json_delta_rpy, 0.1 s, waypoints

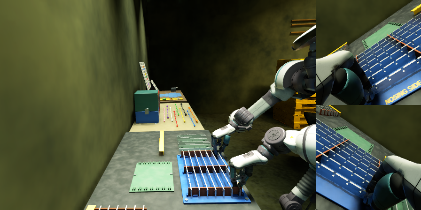R 570 -30 39, 14 0 -99, 99 -1 14, 0, tips 21 51 153, 25 68 155, 9 56 79. L 573 294 39, 14 0 -99, -99 1 -14, 0, tips 21 -49 152, 25 -66 155, 8 -56 78. Base. Camera 869 1078 558, 3 -98 -20, -100 -3 -4

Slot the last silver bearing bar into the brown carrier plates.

{"right": {"position": {"x": 0.1, "y": 0.0, "z": 2.1}, "rotation": {"roll": 0.0, "pitch": 0.1, "yaw": 0.2}, "thumb": {"thumb_x": 0.0, "thumb_y": -1.1, "thumb_z": 0.0}, "index": {"index_x": 0.0, "index_y": 1.0, "index_z": 0.0}, "middle": {"middle_x": 0.0, "middle_y": 0.0, "middle_z": -0.1}}, "left": {"position": {"x": 0.2, "y": 0.0, "z": 2.1}, "rotation": {"roll": 0.0, "pitch": 0.1, "yaw": -0.2}, "thumb": {"thumb_x": 0.0, "thumb_y": 1.0, "thumb_z": 0.0}, "index": {"index_x": 0.0, "index_y": -1.1, "index_z": 0.0}, "middle": {"middle_x": 0.0, "middle_y": 0.0, "middle_z": -0.1}}, "base": {"forward": -0.1, "left": 0.5, "turn_left": 0.0}}
